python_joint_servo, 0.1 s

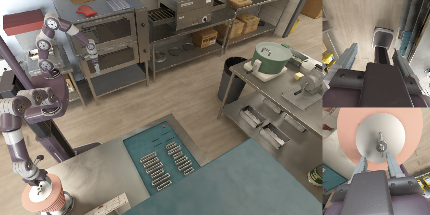R joints 101 49 -2 99 -2 34 3, -29 -619 322, -2 1 -100, -98 21 2, 51. L joints 0 17 9 117 0 36 0, 397 187 422, 0 0 -100, 0 -100 0, 94. Torso joints 945. Base. Camera 456 -1217 1398, 22 63 -75, 94 -34 0
right.servo_j([1.765, 0.862, -0.028, 1.721, -0.038, 0.594, 0.053])
right.gripper.move(0.051)
left.servo_j([-0.003, 0.305, 0.164, 2.049, 0.000, 0.624, 0.003])
left.gripper.move(0.094)
torso.move(0.945)
base.move(0.000, 0.000, 0.000)

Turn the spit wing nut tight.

right.servo_j([1.713, 0.863, -0.024, 1.718, -0.032, 0.601, 0.057])
left.servo_j([-0.005, 0.306, 0.164, 2.048, 0.000, 0.625, 0.005])
